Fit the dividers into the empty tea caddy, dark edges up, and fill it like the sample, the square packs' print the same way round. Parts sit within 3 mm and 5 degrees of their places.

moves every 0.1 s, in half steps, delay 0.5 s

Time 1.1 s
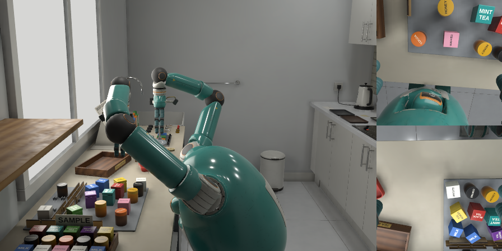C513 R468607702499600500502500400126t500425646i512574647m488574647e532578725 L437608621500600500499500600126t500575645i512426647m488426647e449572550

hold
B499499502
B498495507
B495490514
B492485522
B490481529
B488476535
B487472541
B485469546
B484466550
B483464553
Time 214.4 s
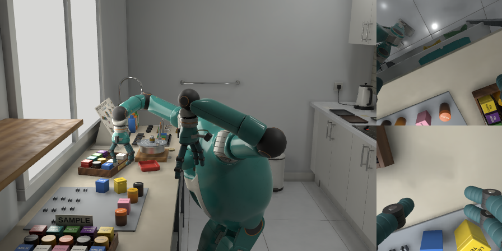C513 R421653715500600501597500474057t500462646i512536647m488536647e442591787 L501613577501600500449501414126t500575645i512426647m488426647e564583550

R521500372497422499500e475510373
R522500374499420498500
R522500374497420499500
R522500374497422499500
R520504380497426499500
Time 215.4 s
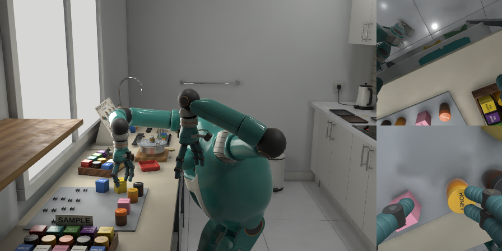C513 R433653648500600501536499593057t500462646i512536647m488536647e422599721 L501613577501600500449501414126t500575645i512426647m488426647e564583550

hold
hold
R498512501
R497524499
R499532498
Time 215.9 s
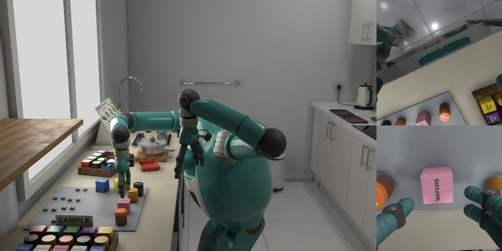C513 R436655630500600501499499600057t500462646i512536647m488536647e427601704 L501613577501600500449501414126t500575645i512426647m488426647e564583550

R499532498
R499532498
R500530500
R500524500
R500516500
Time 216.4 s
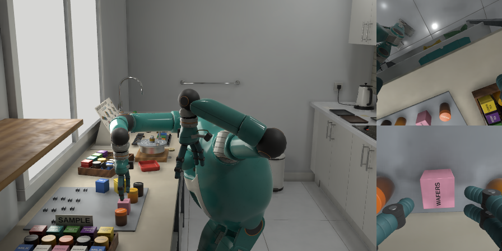C513 R436659630500600500498500600057t500462646i512536647m488536647e427602704 L501613577501600500449501414126t500575645i512426647m488426647e564583550

hold
hold
hold
Rt500505500i500495500m500495500
hold
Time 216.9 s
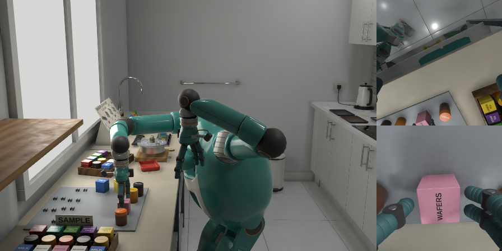C513 R436666629500600500498500600057t500462646i512536647m488536647e427607704 L501613577501600500449501414126t500575645i512426647m488426647e564583550

Rt500505500i500495500m500495500
Rt500505500i500495500m500495500
Rt500505500i500495500m500495500
Rt500505500i500495500m500495500
Rt500501500i500498500m500499500
Rt500504499i500498499m500498499
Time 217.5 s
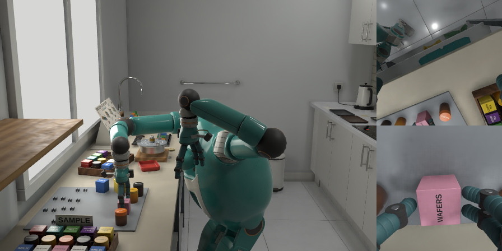C513 R436667629500600500498500600049t500466646i512533647m488533647e427607704 L501613577501600500449501414126t500575645i512426647m488426647e564583550

Rt500507498i500495499m500495499
Rt500510497i500493498m500493498
R500492500
R500478500i500493498m500493498
R500452500m500493499
R500428500
R499414503
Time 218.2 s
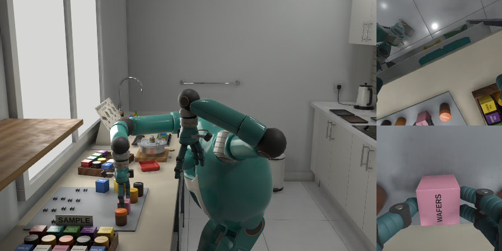C513 R436667629500600500498500600041t500470646i512529647m488529647e427607704 L501613577501600500449501414126t500575645i512426647m488426647e564583550

R498422508500502500500
R494444529500510500500
R486472564500524500500
R480492597500536500500
R474500619500544500500
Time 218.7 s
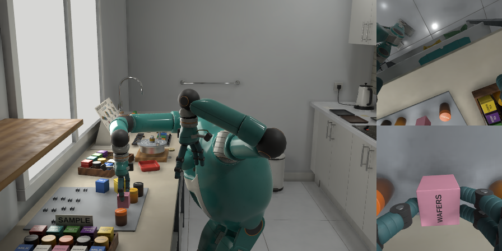C513 R436657629500600500498500600039t500471645i512528646m488528646e427602704 L501613577501600500449501414126t500575645i512426647m488426647e564583550

R474500626500546500500
R474500631502546499500
R474500631502548499500e509490631
R473500629502548499500e522488629
R473500629503548501500e533488624
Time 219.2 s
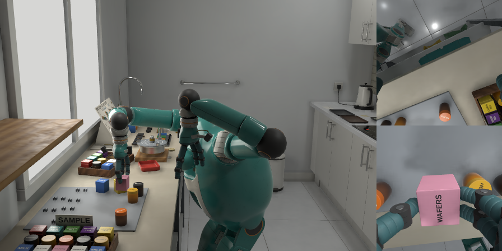C513 R433645642500600500515500599039t500471645i512528646m488528647e424595716 L501613577501600501449501414126t500575645i512426647m488426647e564583550

R474500631502548499500
R473500629502546499500
R472500632502546499500
R474500631503546501500
R475500628503548501500
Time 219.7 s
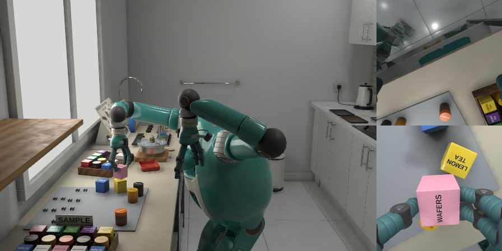C513 R426645676500600499555501583039t500471645i512528646m488528647e424594752 L501613577501600501449501414126t500575645i512426647m488426647e564583550

R474500631500548500500
R475498628500546500500
R474498631502546499500
R474500631502548499500
R475500628500548500500
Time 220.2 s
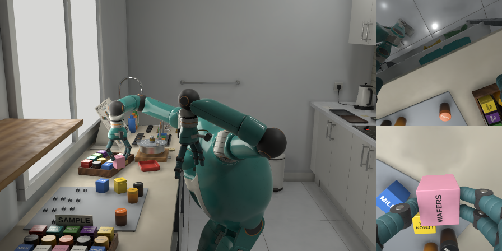C513 R418645711500600499586501552039t500471645i512528646m488528647e439591784 L501613577501600501449501414126t500575645i512426647m488426647e564583550

R474498626501548502500
R478504613503540501500
R482512589502532499500
R489528557500522500500
R493550525
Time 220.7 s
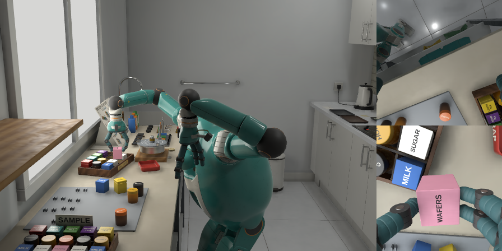C513 R412645743500600499599500514039t500471645i512528646m488528647e462586802 L501613577501600500449501414126t500575645i512426647m488426647e564583550

R499554505
R499540498
R500522500
hold
hold
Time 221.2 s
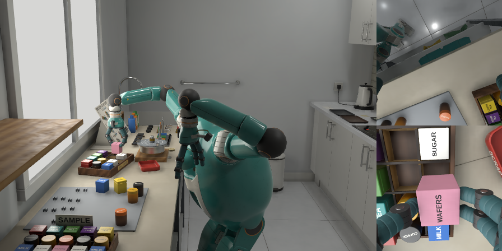C513 R406648773500600499597500476039t500471645i512528646m488528647e473583806 L501613577501600500449501414126t500575645i512426647m488426647e564583550

hold
R500502500
R503504501500502500500
R503506501
R501508502
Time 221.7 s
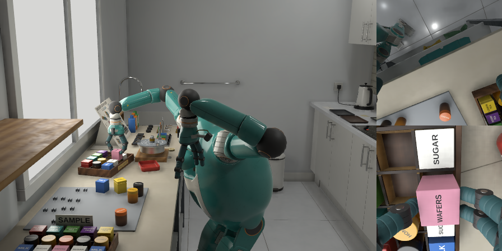C513 R405657773500600499597500476039t500471645i512528646m488528647e472584806 L501613577501600500449501414126t500575645i512426647m488426647e564583550

R500522500
R500536500
R500536500
R500526500
R500516500
R499510498
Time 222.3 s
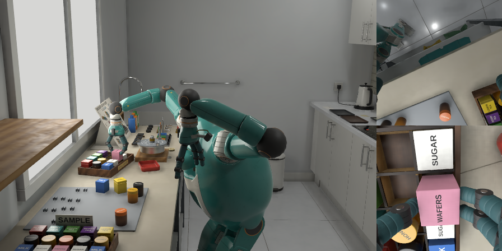C513 R406658774500600499597500475039t500471645i512528646m488528647e472584806 L501613577501600500449501414126t500575645i512426647m488426647e564583550

R500506500
hold
hold
hold
R500496500
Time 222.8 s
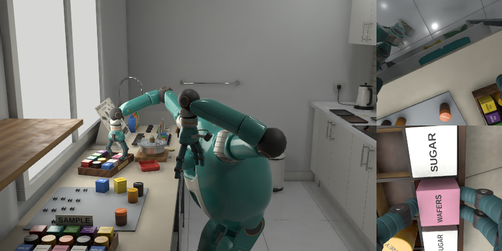C513 R406665774500600499597500475039t500471645i512528646m488528647e470585806 L501613577501600500449501414126t500575645i512426647m488426647e564583550

R497494499
hold
R499502498
R500504500
R500506500
hold
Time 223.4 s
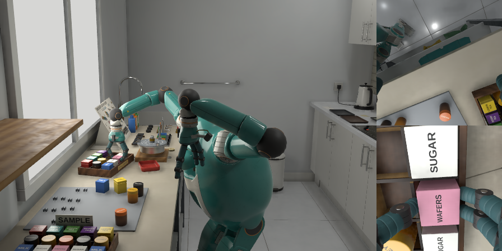C513 R406666774500600499597500475039t500471645i512528646m488528647e470585806 L501613577501600500449501414126t500575645i512426647m488426647e564583550

R500502500
hold
hold
Rt500504499i500497499m500496499
Rt500499500i500499500m500499500
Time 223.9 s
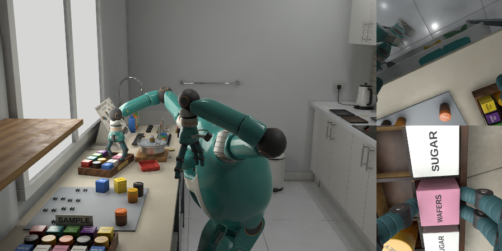C513 R406666773500600499597500475039t500471645i512528646m488528647e470585806 L501613577501600500449501414126t500575645i512426647m488426647e564583550

Rt500498500i500502500m500502500
Rt500498500i500503500m500503500
Rt500498500i500504500m500504500
Rt500498500
Rm500502500
hold
Rt500499500i500501500m500501500
hold
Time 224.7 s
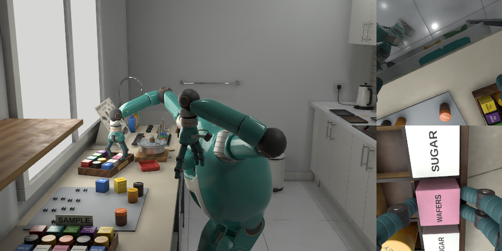C513 R406667773500600499597500475044t500469645i512530646m488530647e470586806 L501613577501600500449501414126t500575645i512426647m488426647e564583550

hold
R500486500t500497500i500503500m500503500
R500470500
R502446499
R502434492500496500500
R505450469500488500500
R510476441500478500500
R515494410500466500500
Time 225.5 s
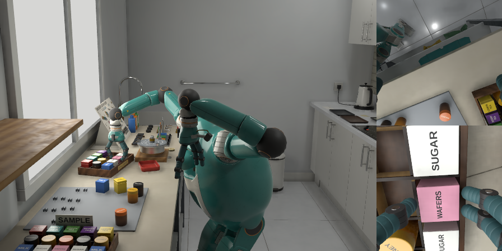C513 R405665773500600499597500475051t500465645i512534646m488534647e470585806 L501613577501600500449501414126t500575645i512426647m488426647e564583550

R518500388499458498500
R519502378501454497500
R520500375500452500500
R522500374500452500500e424528456
R522500374500454500500
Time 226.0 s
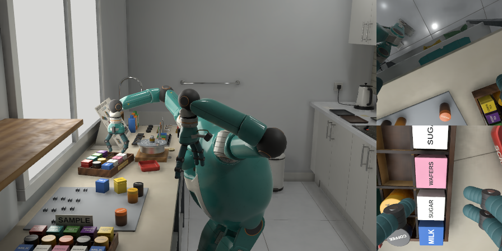C513 R407653765499600499599501486054t500464645i512535646m488535647e471584805 L501613577501600500449501414126t500575645i512426647m488426647e564583550

R522502374500452500500
R521504377499452498500
R521500377497454499500
R522498374497454499500e429520402
R521500377498452501500
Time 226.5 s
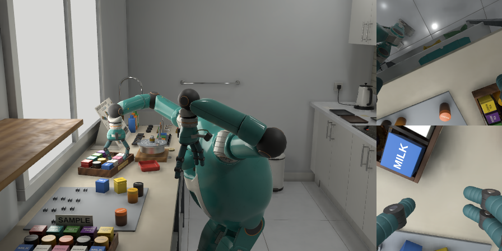C513 R413653732500600500596500529054t500464645i512535646m488535647e454591798 L501613577501600500449501414126t500575645i512426647m488426647e564583550

R521500377500452500500
R521502377500454500500
R522500374497454499500
R523500376497454499500
R523500376498452501500
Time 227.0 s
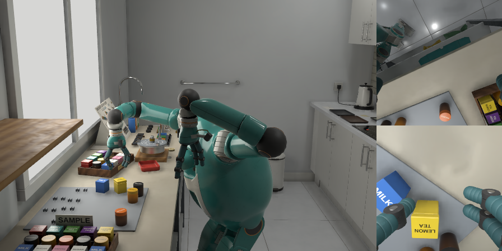C513 R419653698500600500574500567054t500464645i512535646m488535647e432599775 L501613577501600500449501414126t500575645i512426647m488426647e564583550

R523500376498452501500
R524500375497452499500
R523502376497454499500
R521502377498454501500
R524500378498454501500
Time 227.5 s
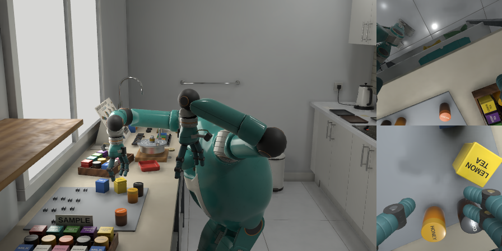C513 R425653668501600500542500591054t500464645i512535646m488535647e421603743 L501613577501600500449501414126t500575645i512426647m488426647e564583550

R524500378497452499500
R522504383497454499500
R519508394497460499500
R514512425498472501500
R505514458498484501500
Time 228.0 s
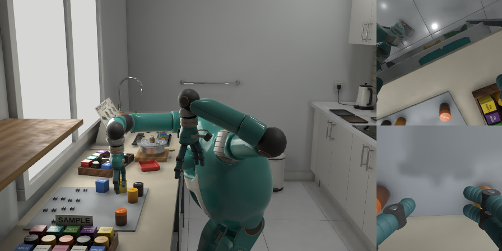C513 R431653632500600500495500600054t500464645i512535646m488535647e425604709 L501613577501600500449501414126t500575645i512426647m488426647e564583550

R500510484
hold
R500500500498500501500
hold
R500502500
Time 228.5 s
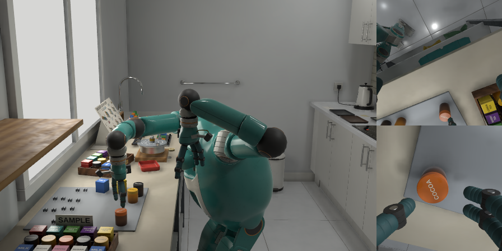C513 R437655606500600501461499592054t500464645i512535646m488535647e442602681 L501613577501600500449501414126t500575645i512426647m488426647e564583550

R497508499
R496512498500502500500
R498516497
R499518498
R500524500
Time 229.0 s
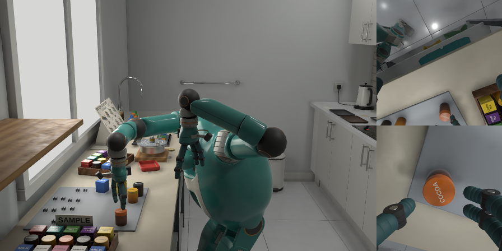C513 R437656604500600500459500591054t500464645i512535646m488535647e443603679 L501613577501600500449501414126t500575645i512426647m488426647e564583550

R500528500
R500524500
R500514500
R500506500
hold
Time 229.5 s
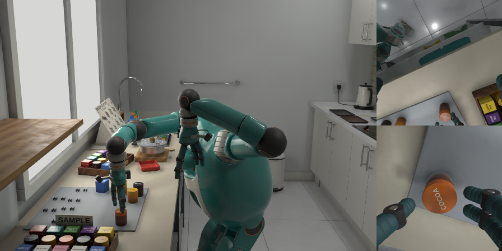C513 R436659604500600500460500592054t500464645i512535646m488535647e444605678 L501613577501600500449501414126t500575645i512426647m488426647e564583550

R500500500500502500500
hold
hold
R500500500t500504500i500496500m500496500
Rt500505500i500495500m500495500
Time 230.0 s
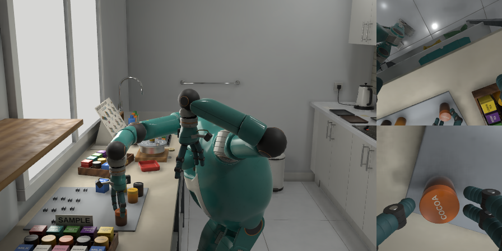C513 R436664604500600500460500592054t500464645i512535646m488535647e443607679 L501613577501600500449501414126t500575645i512426647m488426647e564583550

Rm500495500
Rt500505500i500495500m500495500
Rt500504500i500496500m500495500
Rt500504500i500496500m500495500
Rt500501500i500496500m500495500
Rt500499500i500496500m500500499
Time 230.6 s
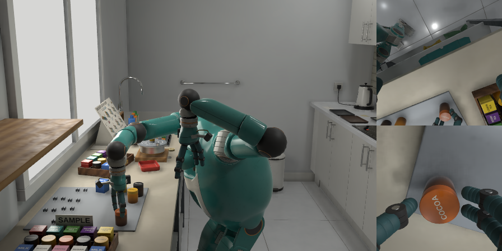C513 R436664604500600500461500592047t500467645i512532646m488532647e443607679 L501613577501600500449501414126t500575645i512426647m488426647e564583550

Ri500496500
Ri500496500m500501500
Rt500504500i500499500m500496500
Rt500511498i500495499m500492499
Rt500516495i500491497m500488497
Rt500511497i500493498m500492498
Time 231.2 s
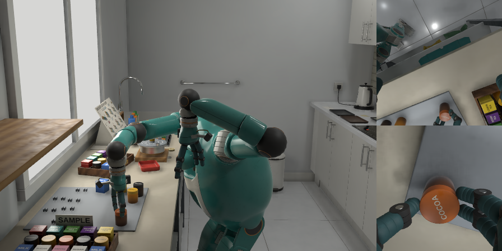C513 R436664604500600500461500592040t500470645i512526646m488528647e443607679 L501613577501600500449501414126t500575645i512426647m488426647e564583550

R500498500t500511497i500492498m500490498
R500486500
R500470500
R500442500
R500422500
R499418503t500512497i500490497m500489497
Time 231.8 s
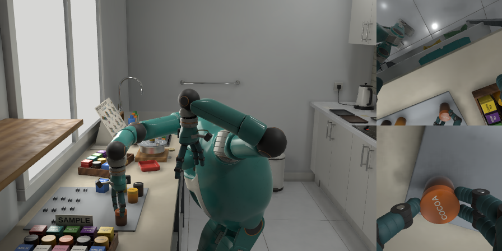C513 R436664604500600500461500592036t500472645i512525646m488527646e443607679 L501613577501600500449501414126t500575645i512426647m488426647e564583550

R496430514t500514496i500489497m500488497
R489456541500506500500t500515496i500488497m500487497
R481482571500514500500
R472496599500520500500
R468498616500524500500
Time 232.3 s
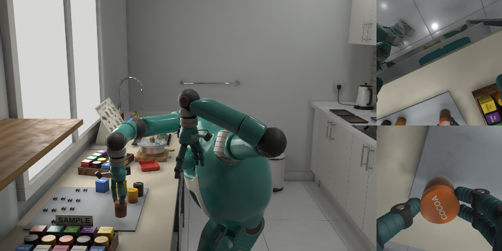C513 R436655604500600500461500592036t500472645i512525646m488527647e444601678 L501613577501600500449501414126t500575645i512426647m488426647e564583550

R467498623502524499500
R468498625502524499500
R468500625502524499500
R467502623502524499500
R467500623503524501500
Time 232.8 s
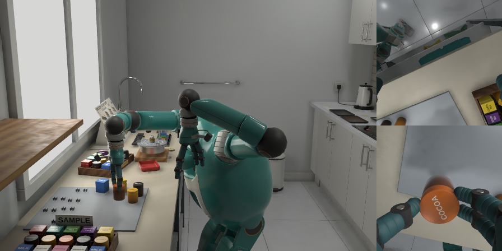C513 R433643615499600499468500595036t500472645i512524646m488526647e434596692 L501613577501600501449501414126t500575645i512426647m488426647e564583550

R467498623501524502500
R469498622500524500500
R469500622502524499500
R470500624502524499500
R469500622502524499500
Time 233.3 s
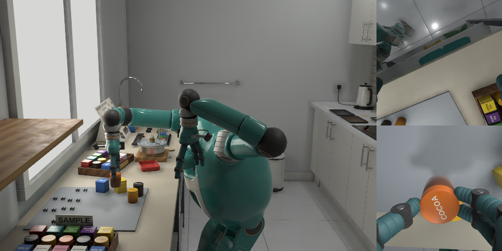C513 R424643651500600499492501600036t500472645i512524646m488526647e422598725 L501613577501600501449501414126t500575645i512426647m488426647e564583550

R469498622502524499500
R470498624500524500500
R470500624500524500500
R468500625503524501500e564476586
R467498623503524501500
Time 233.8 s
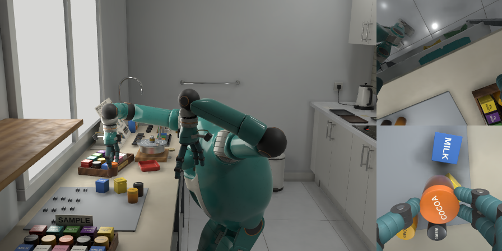C513 R415643684499600499514501599036t500472645i512524646m488526647e425599757 L501613577501600501449501414126t500575645i512426647m488426647e564583550

R471498621500524500500
R470500624500524500500
R469500622500524500500
R470498619502524499500
R470498619503524501500
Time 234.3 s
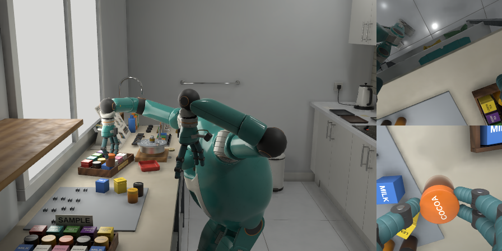C513 R406643717500600500536501593036t500472645i512524646m488526647e439595784 L501613577501600500449501414126t500575645i512426647m488426647e564583550

R470500619501524502500
R472502616500524500500
R479508591500518500500
R485520562501512502500
R491540528
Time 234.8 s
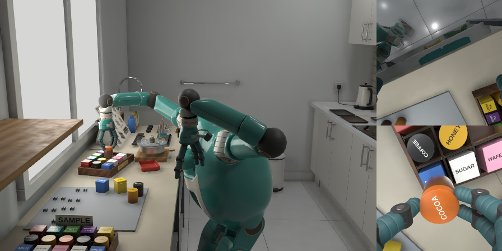C513 R398643750500600499556500583036t500472645i512524646m488526647e455590798 L501613577501600500449501414126t500575645i512426647m488426647e564583550

R496554509
R500546500502500499500
R500528500
R499512498
hold
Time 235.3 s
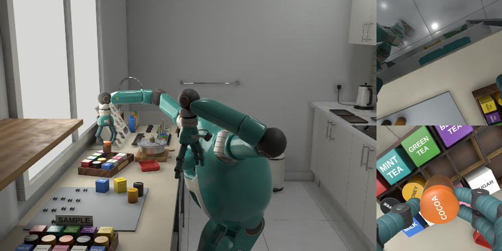C513 R391645776500600499570501571036t500472645i512524646m488526647e462588802 L501613577501600500449501414126t500575645i512426647m488426647e564583550

hold
hold
R498510501
R497520499500498500500
R497532499
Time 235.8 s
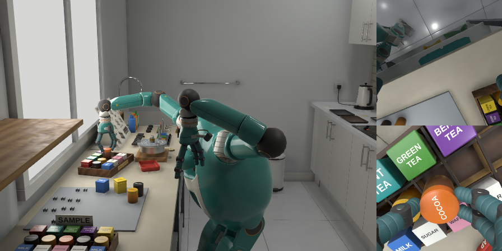C513 R391655778500600500571500571036t500472645i512524646m488526647e461590802 L501613577501600500449501414126t500575645i512426647m488426647e564583550

R500538500
R500534500
R500526500
R500518500
R500510500
R500506500
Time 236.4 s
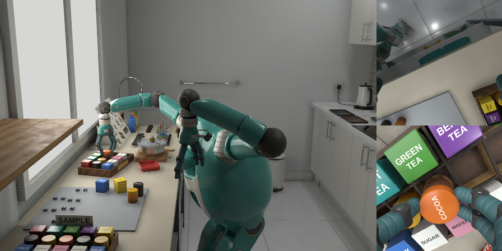C513 R390658777500600500570500571036t500472645i512524646m488526647e460591802 L501613577501600500449501414126t500575645i512426647m488426647e564583550

hold
hold
R502500499
R502498499
hold
